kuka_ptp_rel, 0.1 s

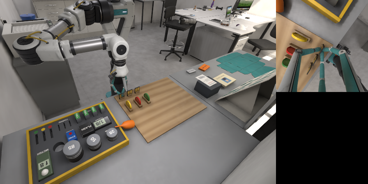R joints 74 56 -83 140 76 -92 -99, 411 -163 45, 0 1 -100, -100 -3 0, 4, tips 0 -10 200, 6 4 200, -6 4 200. Torso joints 316. Base. Camera 979 -419 598, -63 41 -65, 51 86 5

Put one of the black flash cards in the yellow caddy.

GRIP(0.0)
SET_thumb({thumb_x 0.0, thumb_y 7.1, thumb_z -1.7})
SET_index({index_x -8.0, index_y -5.4, index_z -1.7})
SET_middle({middle_x 3.3, middle_y -1.4, middle_z -2.8})
